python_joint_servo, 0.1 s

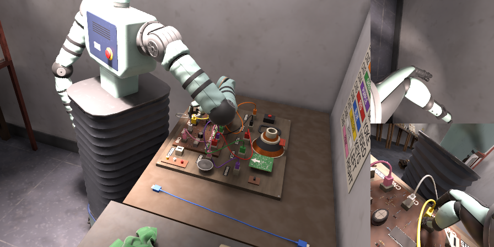R joints 9 58 -35 118 -121 105 69, 198 -237 859, -22 -4 -97, -54 84 8, 8, tips 14 25 104, 13 53 105, 6 37 53. L joints -35 15 -38 54 26 93 100, 52 303 710, 94 1 35, -27 -61 74, 81, tips 13 10 103, 18 -89 104, 3 -90 105. Torso joints 320. Base. Camera -592 -1055 1613, 55 61 -56, 76 -65 4
right.servo_j([0.163, 1.014, -0.605, 2.054, -2.105, 1.838, 1.196])
right.gripper.move(0.008)
right.move_thumb(0.014, 0.025, 0.104)
right.move_index(0.013, 0.053, 0.105)
right.move_middle(0.006, 0.037, 0.053)
left.servo_j([-0.612, 0.269, -0.657, 0.946, 0.447, 1.627, 1.742])
left.gripper.move(0.081)
left.move_thumb(0.013, 0.010, 0.103)
left.move_index(0.018, -0.089, 0.104)
left.move_middle(0.003, -0.090, 0.105)
torso.move(0.320)
base.move(0.000, 0.000, 0.000)

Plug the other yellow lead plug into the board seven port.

right.servo_j([0.124, 1.017, -0.563, 2.075, -2.092, 1.787, 1.175])
right.gripper.move(0.000)
right.move_thumb(0.015, 0.038, 0.100)
right.move_index(0.015, 0.041, 0.101)
left.move_middle(0.003, -0.089, 0.105)
